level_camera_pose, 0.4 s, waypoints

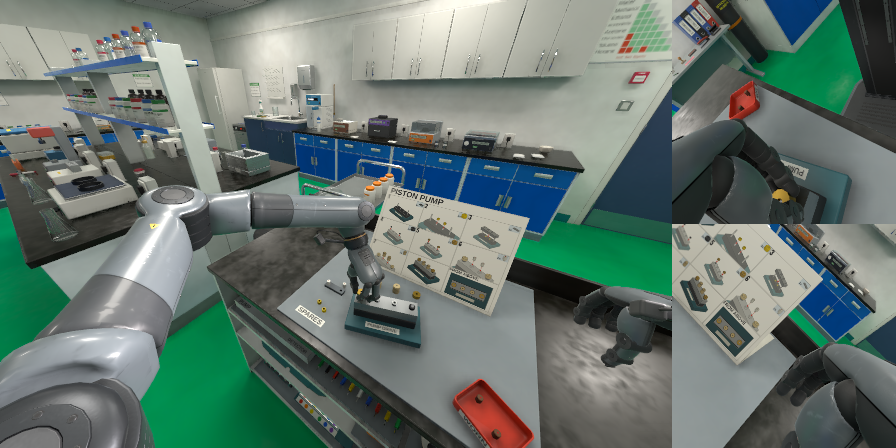R 444 359 224, 0 100 0, 40 0 92, 57, tips 17 10 124, 27 83 125, 6 84 125, -16 84 121. L 65 478 423, -7 99 8, -60 -11 80, 9, tips 19 -32 122, 24 -53 124, 6 -62 124, -14 -43 56. Base. Camera 584, 0 52 85, 100 0 0
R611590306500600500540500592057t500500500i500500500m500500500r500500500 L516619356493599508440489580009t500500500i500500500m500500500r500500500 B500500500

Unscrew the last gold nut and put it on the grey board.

L517619357490599502401490511000t501483495i500505498m500516492 B500500499
